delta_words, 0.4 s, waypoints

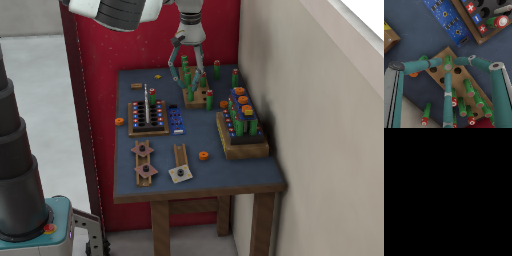R -8 733 1366, 0 100 0, -48 -1 88, 26, tips 0 -19 200, 17 10 200, -17 10 200. Camera 804, 0 55 84, 100 1 0

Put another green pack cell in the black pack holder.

R left 1 down 2 tipaway 0 close 3t500503500i498499500m502499500
